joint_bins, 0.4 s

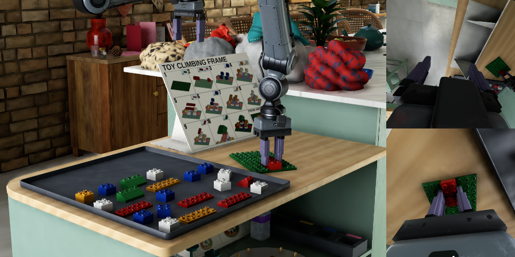R joints 41 41 -101 59 -34 -10 46, 354 -374 27, -1 0 -100, -88 48 0, 31. L joints 23 -6 -13 82 1 -106 13, 546 118 325, 0 0 -100, 0 -100 0, 94. Torso joints 682. Base. Camera -1076 -1389 540, 72 66 -24, 68 -74 0

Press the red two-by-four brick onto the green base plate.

128 129 128 129 128 128 128 132 128 128 128 128 128 128 128 255 128 128 128 128
